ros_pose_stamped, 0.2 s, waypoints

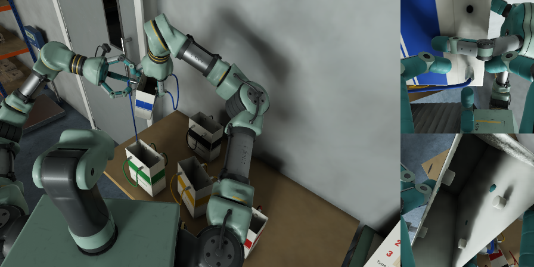R 562 -2 1335, 42 21 -89, -5 -97 -25, 68, tips 0 -49 146, 34 21 146, -28 23 144. L 521 54 1362, 1 -96 -27, 9 -27 96, 46, tips 0 32 133, 26 -15 132, -27 -15 133. Base. Camera -170 -163 1801, 73 0 -68, 5 -100 6
right_pose: {position: {x: 0.5617, y: -0.0021, z: 1.3353}, orientation: {x: -0.970, y: 0.052, z: -0.209, w: 0.117}}
right_gripper: {position: 0.0678}
right_thumb: {thumb_x: 0.0000, thumb_y: -0.0486, thumb_z: 0.1464}
right_index: {index_x: 0.0345, index_y: 0.0212, index_z: 0.1457}
right_middle: {middle_x: -0.0283, middle_y: 0.0233, middle_z: 0.1441}
left_pose: {position: {x: 0.5212, y: 0.0542, z: 1.3624}, orientation: {x: 0.797, y: 0.040, z: -0.024, w: 0.602}}
left_gripper: {position: 0.0456}
left_thumb: {thumb_x: 0.0000, thumb_y: 0.0316, thumb_z: 0.1327}
left_index: {index_x: 0.0261, index_y: -0.0148, index_z: 0.1324}
left_middle: {middle_x: -0.0267, middle_y: -0.0153, middle_z: 0.1326}
base: {forward: 0.0000, left: 0.0000, turn_left: 0.000}

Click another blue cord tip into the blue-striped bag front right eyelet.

right_pose: {position: {x: 0.5614, y: -0.0020, z: 1.3355}, orientation: {x: -0.970, y: 0.052, z: -0.209, w: 0.117}}
right_gripper: {position: 0.0529}
right_thumb: {thumb_x: 0.0000, thumb_y: -0.0375, thumb_z: 0.1457}
right_index: {index_x: 0.0305, index_y: 0.0112, index_z: 0.1447}
right_middle: {middle_x: -0.0244, middle_y: 0.0189, middle_z: 0.1432}
left_pose: {position: {x: 0.5212, y: 0.0540, z: 1.3623}, orientation: {x: 0.797, y: 0.040, z: -0.024, w: 0.602}}
left_gripper: {position: 0.0478}
left_thumb: {thumb_x: 0.0000, thumb_y: 0.0322, thumb_z: 0.1325}
left_index: {index_x: 0.0275, index_y: -0.0154, index_z: 0.1323}
left_middle: {middle_x: -0.0276, middle_y: -0.0161, middle_z: 0.1324}
base: {forward: 0.0000, left: -0.0001, turn_left: 0.000}
